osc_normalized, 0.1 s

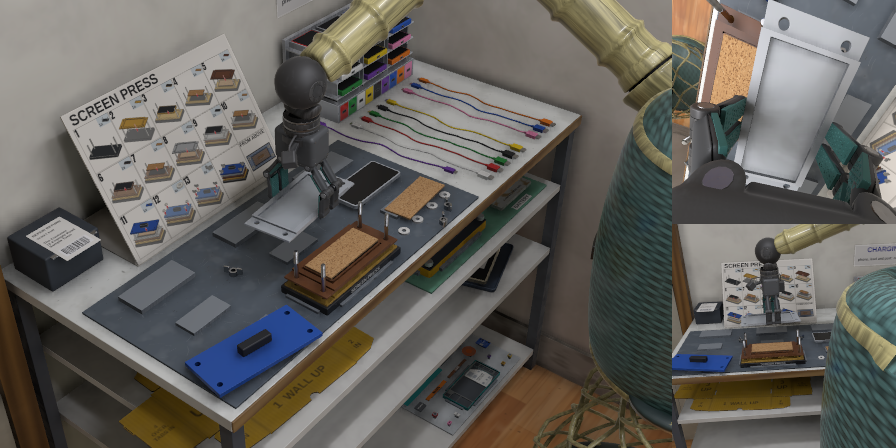R 707 80 128, 1 0 -100, 99 -15 1, 95. Base. Camera 80 1346 1107, 33 -74 -59, -91 -40 0

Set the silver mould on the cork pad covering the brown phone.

[-0.125, 0.032, -0.009, 0.002, 0.000, -0.033, -0.52, 0.000, 0.000, 0.000]
